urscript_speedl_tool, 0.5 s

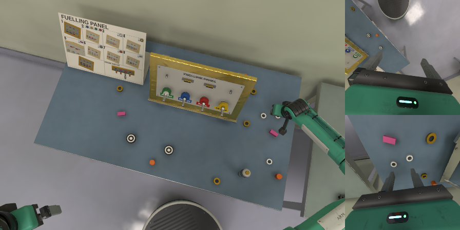R 492 1208 333, 3 98 20, -98 -1 21, 45. L -337 690 -80, 0 100 0, -91 0 -43, 110. Base. Camera 1324, 0 97 26, 100 0 0

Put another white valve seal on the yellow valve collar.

speedl(in_tool([-0.016, -0.076, 0.129, 0.04, 0.38, 0.08]), a=5) # right
rq_move(151) # right
speedl(in_tool([-0.001, -0.001, 0.000, 0.00, 0.00, 0.00]), a=5) # left
rq_move(0) # left
set_base([0.000, 0.000, 0.000])
